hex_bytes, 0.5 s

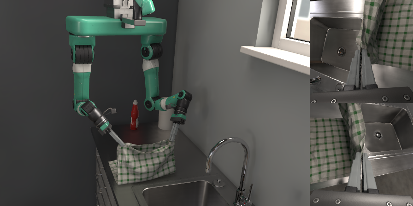R -123 722 1431, 70 70 -11, 6 -22 -97, 3. L 128 719 1510, -26 81 -52, -57 31 76, 3. Base. Camera 927, 2 33 94, 100 -6 0

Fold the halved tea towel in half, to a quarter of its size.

5E23E49429E08694EFFFF633C5092D6AA7CEA55FFF800800800
